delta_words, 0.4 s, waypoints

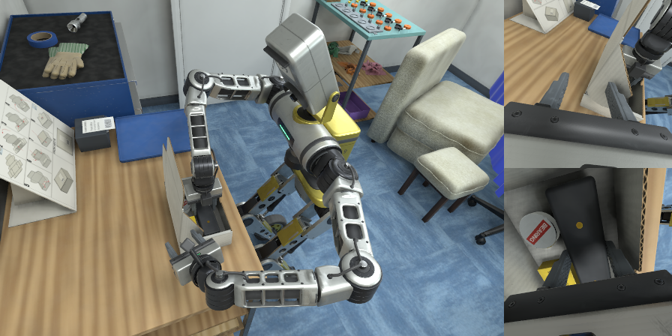R -74 869 602, 0 100 0, 93 0 36, 55. L -107 723 397, -51 43 74, 82 0 57, 60. Base. Camera 902, 8 73 68, 99 -10 0

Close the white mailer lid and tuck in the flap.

R right 1 down 9 tipaway 0 close 10 L left 7 away 57 cw 10 open 1 B500500500
